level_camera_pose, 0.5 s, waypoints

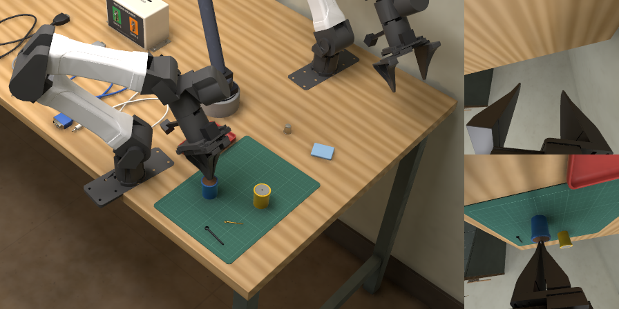R 5 1194 1088, 48 77 -42, 67 0 75, 2. L 452 1134 1339, 40 71 -58, 91 -21 37, 75. Camera 1256, 3 72 69, 100 -5 0
R501799522548577458567500575002 L613783585540571442591479537075

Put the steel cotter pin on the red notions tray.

R502792522548577457567500574000
